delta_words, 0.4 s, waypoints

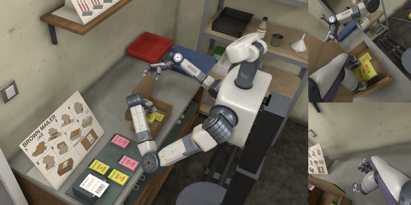R 33 1207 1465, -41 50 -76, -88 0 48, 48, tips 15 15 124, 21 78 126, 4 79 125, -13 79 121, -28 81 109. L 21 1229 1163, 0 100 -1, -47 0 -88, 51, tips 15 -15 124, 21 -81 125, 4 -81 125, -12 -82 122, -28 -77 110. Base. Camera 1346, 4 69 72, 100 -5 0

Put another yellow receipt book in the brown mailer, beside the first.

R right 0 tipaway 0 open 1t500500500i500500500m500500500r500500500l500500500 L right 17 down 71 away 32 cw 1 close 14t501478496i499515498m500507499r500502500l500499500 B500499500
